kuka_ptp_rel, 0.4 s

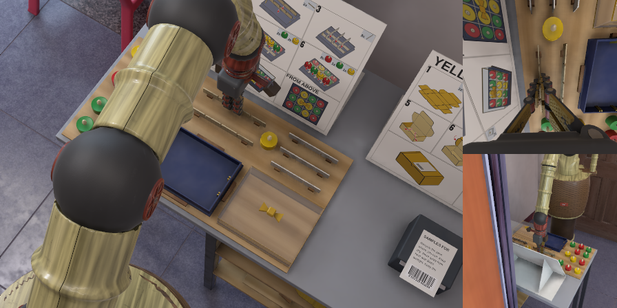R joints 11 49 34 70 0 25 -81, 642 -114 35, 0 0 -100, -94 34 0, 1. Torso joints 410. Camera 2 -177 1347, 37 3 -93, 20 -98 5

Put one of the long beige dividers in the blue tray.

PTP_REL {A1 -0.07, A2 -1.34, A3 0.11, A4 0.98, A5 0.00, A6 0.23, A7 0.07}
GRIP(0.3)
